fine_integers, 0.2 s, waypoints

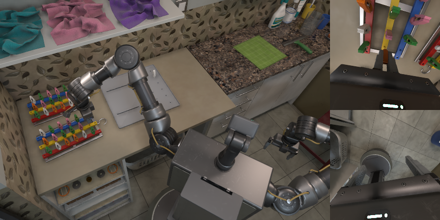R 386 -245 882, 0 0 -100, 0 -100 0, 110. L 44 680 930, 1 0 -100, 51 86 0, 11. Base. Camera -390 67 1977, 53 23 -81, 47 -88 6
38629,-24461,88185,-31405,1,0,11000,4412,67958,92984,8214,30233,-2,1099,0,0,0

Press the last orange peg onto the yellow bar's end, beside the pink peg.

38677,-24428,88170,-31412,0,2,11000,3799,68065,92418,8255,30305,-5,0,1,-1,5
